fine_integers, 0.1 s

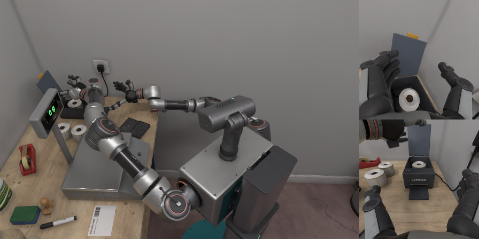R 797 51 121, 70 69 -16, 71 -70 8, 126, tips 0 -91 135, 23 90 136, 0 90 136, -23 90 136. L 937 232 219, 97 24 -3, 24 -92 32, 84, tips 0 52 145, 23 -50 147, 0 -50 147, -23 -50 147. Base. Camera -274 564 1043, 52 -50 -70, -69 -73 1
79682,5137,12105,-19188,-8773,-16827,12610,0,-9140,13481,2303,8982,13618,0,8982,13618,-2303,9005,13616,93689,23197,21934,21244,6170,21494,8444,0,5214,14480,2303,-5001,14690,0,-5000,14690,-2303,-4999,14691,0,0,0

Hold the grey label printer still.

80252,5608,12120,-19481,-8629,-16619,12610,0,-9170,13462,2303,9018,13626,0,9018,13626,-2303,9013,13670,93770,23418,21845,21135,6080,21554,8497,0,5285,14471,2303,-4988,14640,0,-4987,14640,-2303,-4987,14640,-8,-8,1
